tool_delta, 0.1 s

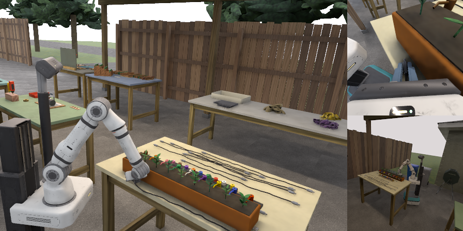R -193 800 1338, -30 64 71, 91 -4 42, 14. Base. Camera 816, 2 29 96, 100 -6 0

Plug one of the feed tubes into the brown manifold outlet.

R510501492500500500486
